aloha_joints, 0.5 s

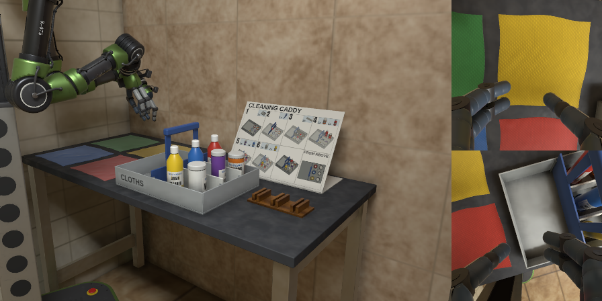R joints -11 -23 140 38 -99 97, 340 -111 262, 28 0 -96, 17 -98 5, 41, tips 0 -29 146, 12 28 146, -12 28 146. L joints 12 -2 106 42 -89 97, 498 231 167, 17 0 -98, 30 -95 5, 40, tips 0 29 146, 12 -28 147, -12 -28 147. Torso joints 816. Base. Camera -113 -1447 489, 50 82 -26, 85 -52 0
[0.214, -0.040, 1.843, 0.730, -1.552, 1.686, 0.32, 0.000, 0.029, 0.146, 0.012, -0.028, 0.147, -0.012, -0.028, 0.147, -0.189, -0.395, 2.441, 0.658, -1.726, 1.696, 0.32, 0.000, -0.029, 0.146, 0.012, 0.028, 0.146, -0.012, 0.028, 0.146, 0.816, 0.000, 0.000, 0.000]

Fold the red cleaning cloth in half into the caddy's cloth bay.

[0.123, -0.124, 1.868, 0.697, -1.489, 1.758, 0.32, 0.000, 0.029, 0.146, 0.012, -0.028, 0.147, -0.012, -0.029, 0.147, -0.455, -0.456, 2.361, 0.606, -1.573, 1.833, 0.32, 0.000, -0.030, 0.145, 0.012, 0.029, 0.146, -0.012, 0.029, 0.146, 0.816, 0.000, 0.000, 0.000]
